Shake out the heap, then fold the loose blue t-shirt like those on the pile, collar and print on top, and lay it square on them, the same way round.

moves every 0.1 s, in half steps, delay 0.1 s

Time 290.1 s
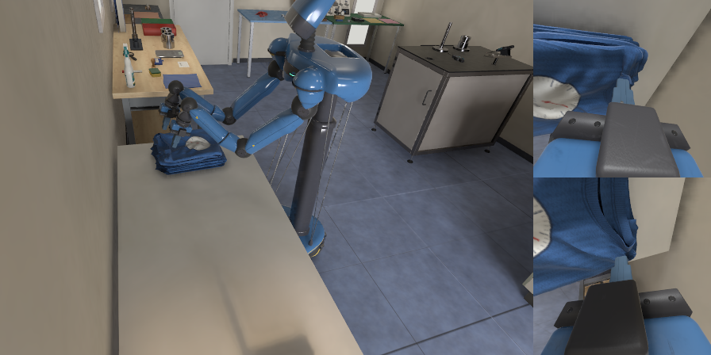C536 R389729646471595489414469460000e470715673 L410729607465594494415466460000e496717599

R512520504504500494500 L508520510504500494500
R510514503502500495500 L507514506502500495500
R504508500 L503508503
hold
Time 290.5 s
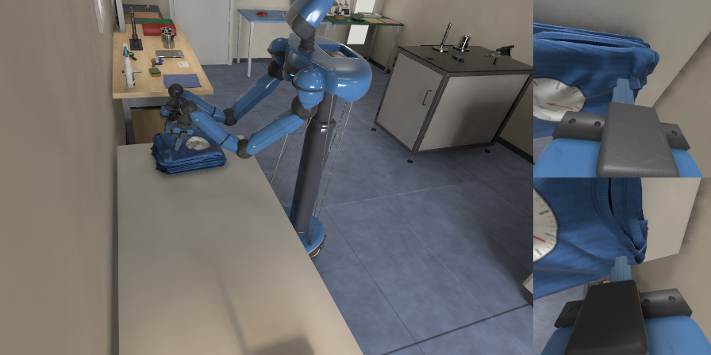C536 R391733646475596491412474459000e472716673 L412733608469595496414470459000e497718599

hold
hold
R501510497502500495500 L501512502502500495500
R501520497504502490500 L501526502505500487500
R500524496504502488500 L501528502507502486500
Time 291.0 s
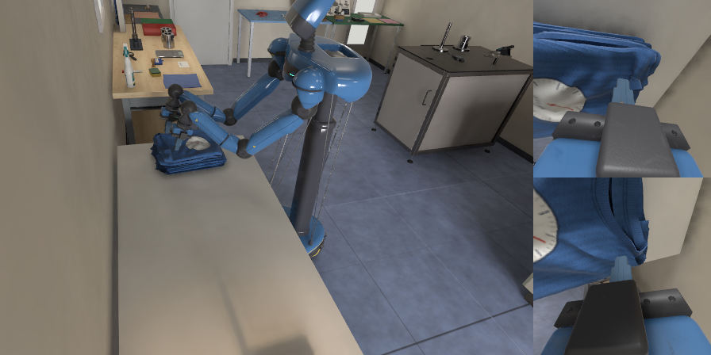C536 R391734646477597492412475459000e471716673 L412735609471596497413472459000e497718599

R500524494504500488500 L498526501507502486500
R498522494504500488500 L498524501507502486500
R496518495505500487500 L497520499507502486500
R493516494505500487500 L492516497508500488500
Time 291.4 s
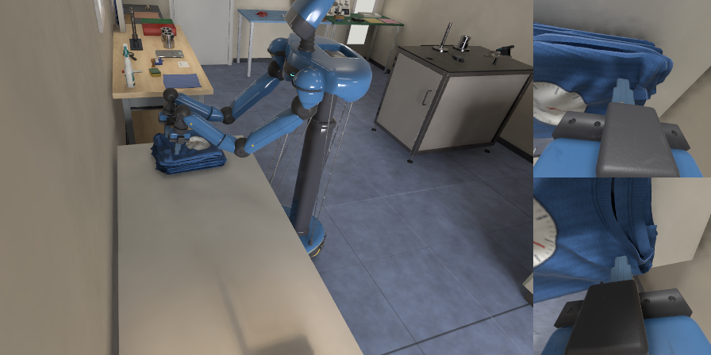C536 R391740645486599495410485460000e469713672 L411741609482598503410484459000e494716597

R491514493504500490500 L490514496506500489500
R488510492503500492500 L488508496505500491500
R488506492501500493500 L487504495505500491500
R485502491502500495500 L484502492504500494500
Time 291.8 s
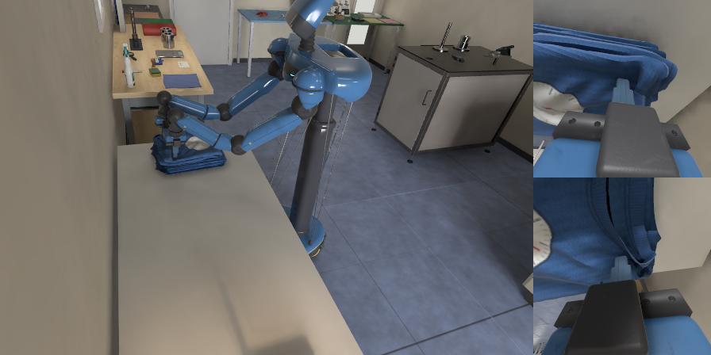C536 R389743644495600498409495459000e464707670 L409744608490599507409494458000e490712596

R484502492 L481502490504500494500
R483502490501500497500 L479502491
R483504490 L477500492504502498500
R484502492 L479502491
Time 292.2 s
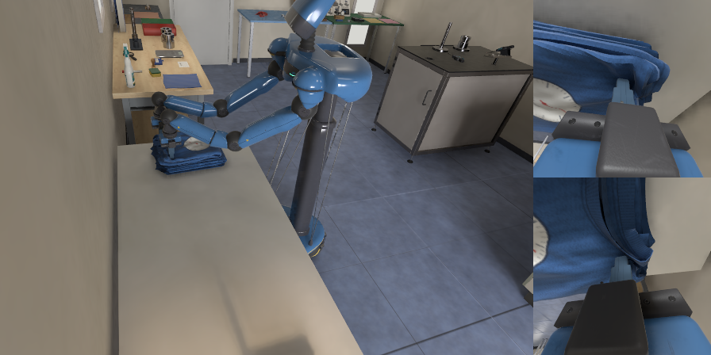C536 R385744642498600500409498459000e460701668 L405745606495599510409500458000e485706594

R484502493 L481502490500500500500
R486502493 L484502492
R486504493 L482502492502500499500
R485504491499500503500 L481504490
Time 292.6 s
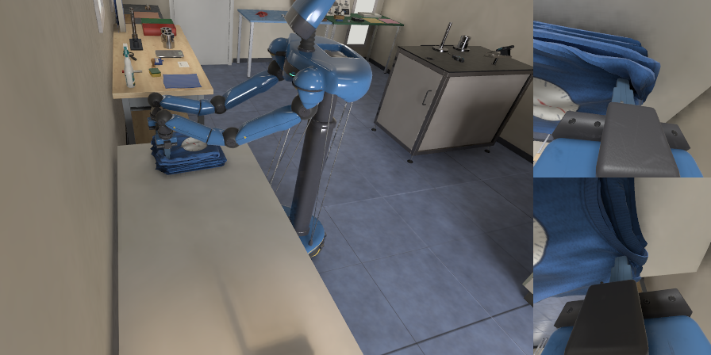C536 R382745640499600500409499459000e457696666 L401745605496599511409501459000e482701593

R485504491 L481504490
R484504493499500503500 L481504490501500502500
R484502492499500503500 L481504490
R484502492499500503500 L479504491
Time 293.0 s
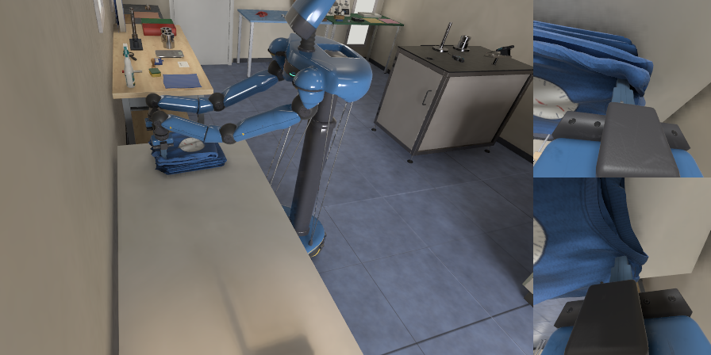C536 R379745638497600499409497459000e455692666 L397745603496599513409502459000e478695592

R481502490498500505500 L478504489502500504500
R481502490498500505500 L478504488
R480500489498500505500 L477504490500498504500
R480500489499500507500 L474502489500498504500
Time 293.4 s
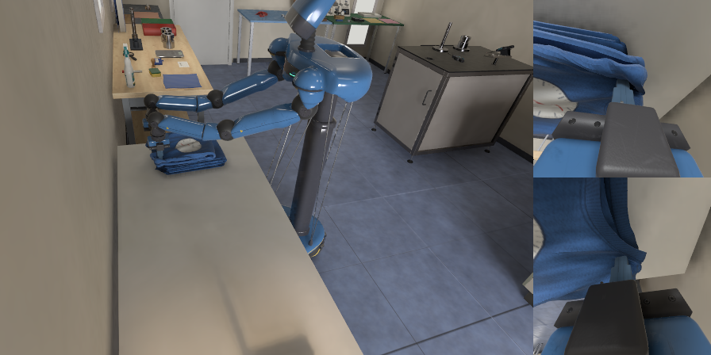C536 R375745636494600498409494459000e454687665 L393745601495599513409501459000e475689591

R481500490499500507500 L477502490500500506500
R487498495 L486502493
hold
hold
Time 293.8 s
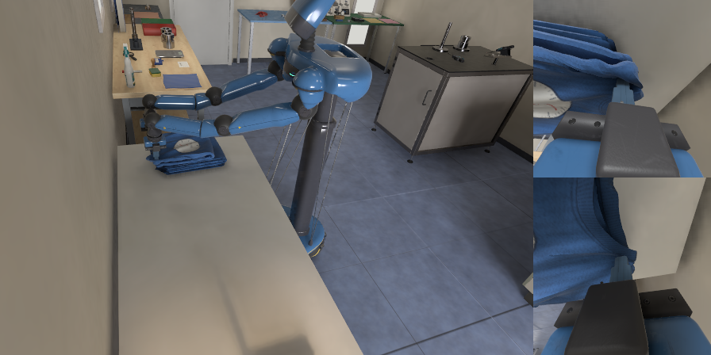C536 R371745634490599497409490459000e452684664 L388746599492599513409498459000e473684590

hold
hold
R497498499 L498498501
R497496499498500501500 L500496500
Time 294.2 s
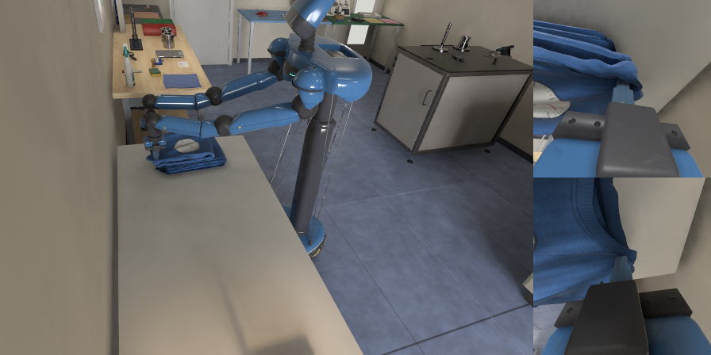C536 R372745635490599497409490459000e452684664 L388745599491599513409498459000e473684590

R500490500 L500490500497500503500
R503486501497500503500 L501486502496500506500
R505478502497498508500 L503478503495500509500
R506472504497498510500 L505472502493498509500
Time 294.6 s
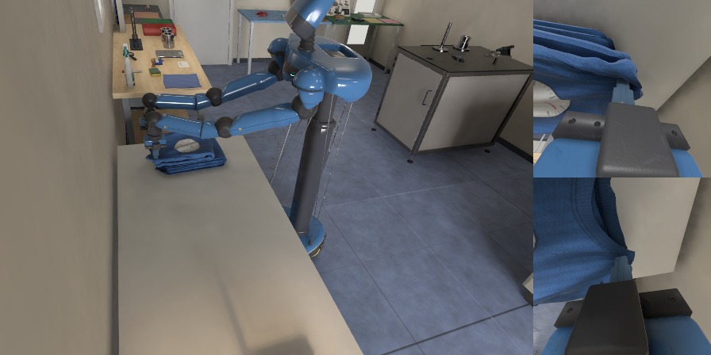C536 R371743634489599496409488459000e453686664 L388743599489599512409495459000e475688590

R511460506496500512500 L512458504491498515500
R520448511493500516500 L522446506488498518500
R534444521492500518500 L536444509487498521500
R546444529492500518500 L548444513486498523500
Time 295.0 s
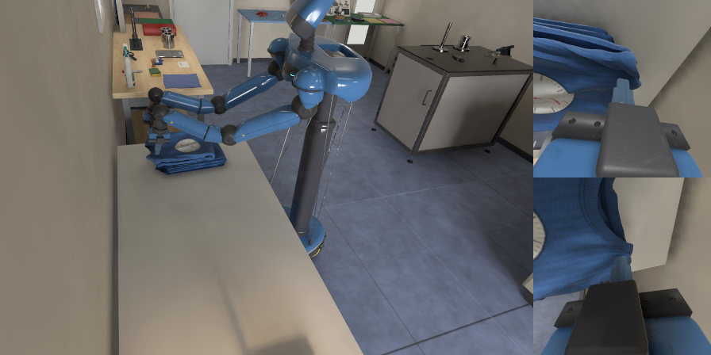C536 R374735636479597492411478459000e459698667 L391735600478598505411482458000e481699593

R554456532493500520500 L560456519486498523500
R559468534493500520500 L565466521487498521500
R560478532492500518500 L566478523490498517500
R557484529493500516500 L560484521492498516500
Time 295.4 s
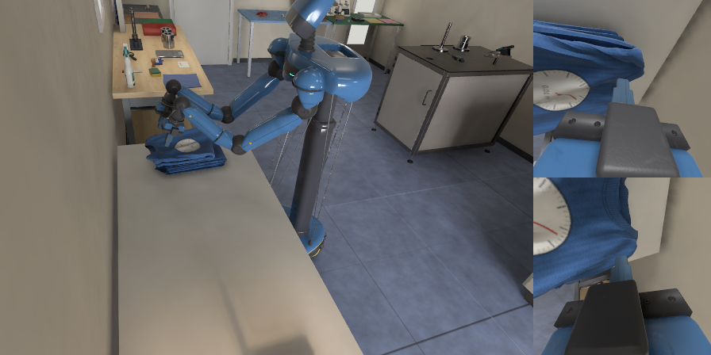C536 R385724643464592487416462461000e470714672 L403724603461592495416463460000e492714597

R545492525495500515500 L548490517492500516500
R533496517495500513500 L536494513492500512500
R516498508497500508500 L518498508496500506500
hold
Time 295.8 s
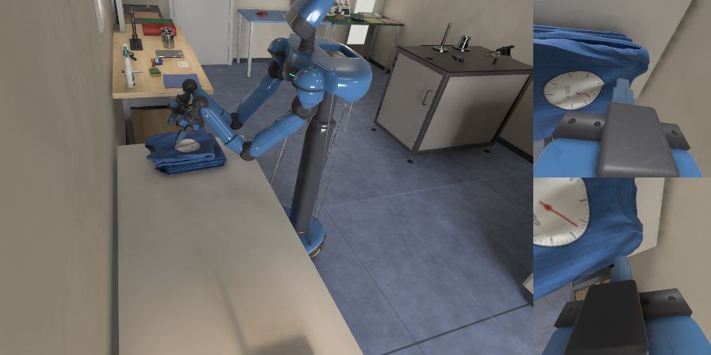C536 R396722648453586482422450463000e480724676 L414722607451586489422450462000e503723600

hold
hold
hold
R503498501
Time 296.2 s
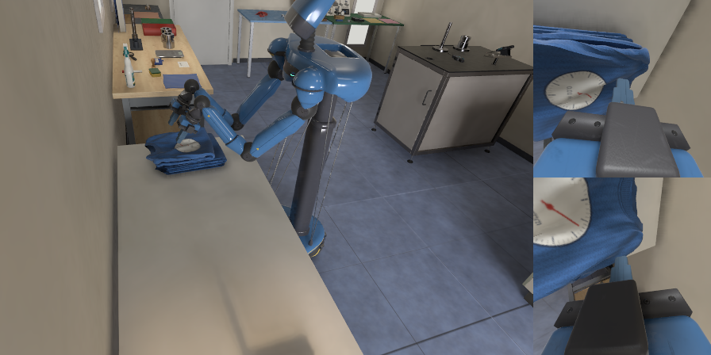C536 R396722648452586482422449463000e481725677 L415722607450586489422450462000e504723601

hold
L501500502
hold
hold
L502498499
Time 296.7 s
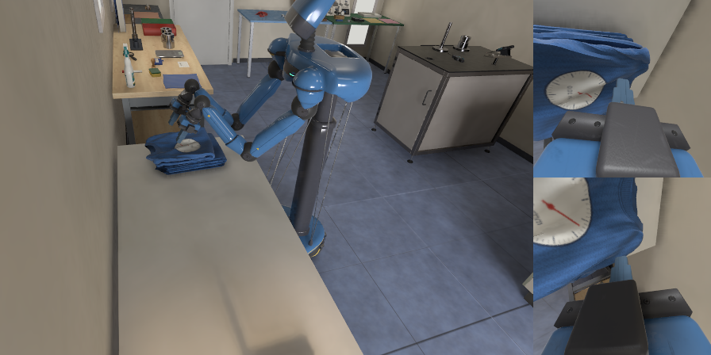C536 R396722648452586482422449463000e481725677 L415722608450586489422450462000e504723601

hold
B496498500
L500500500 B484494500
B471489500
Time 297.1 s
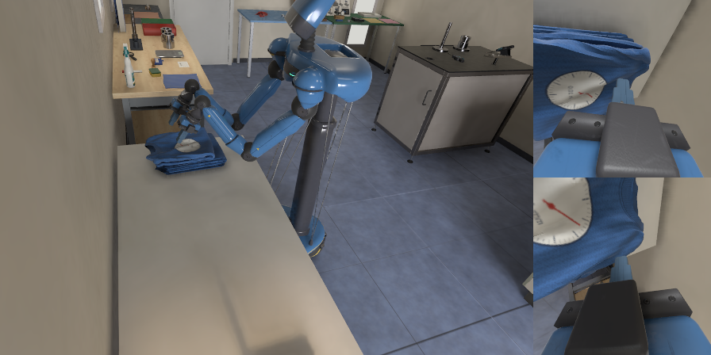C536 R397722649452586482422449463000e481725677 L416722608450586489422450462000e504723601

B463487500
B465487500
B475491500
hold
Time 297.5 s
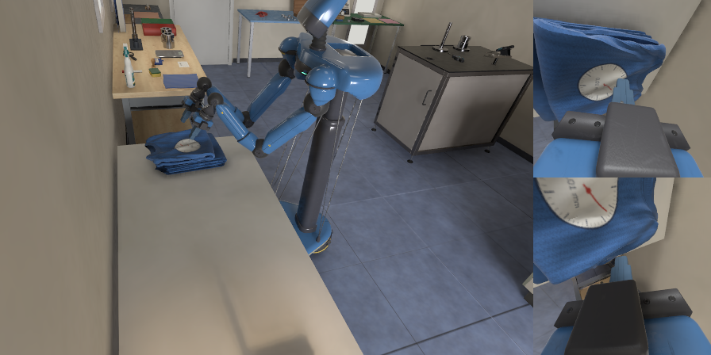C536 R412721659452586482422448464000e494725686 L431721618449586489423449462000e517723609

hold
hold
hold
hold
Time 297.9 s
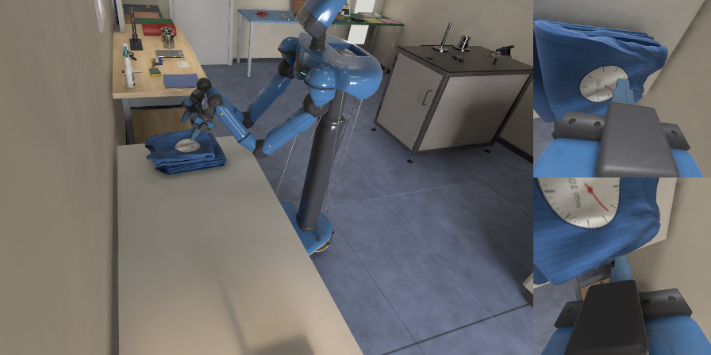C536 R410723657453586482422449463000e496725687 L429723617451586489422450462000e519723611

hold
hold
hold
hold
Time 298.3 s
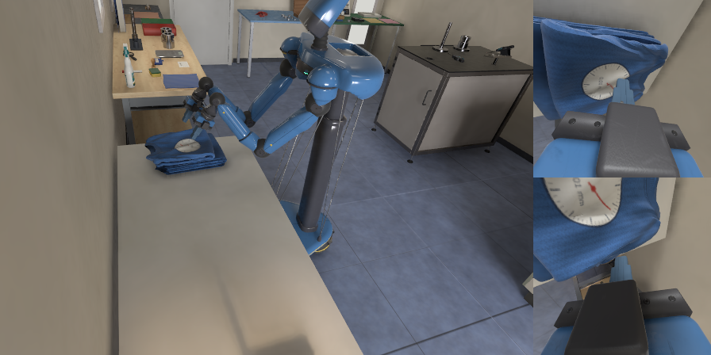C536 R412721659452586482422449464000e496725687 L430721618450586489422450462000e519723611

hold
R510498504499500503540 L512498504499500503540
R521498509499500503540 L524498505499500503540
R531500511499500503540 L533502508499500503540
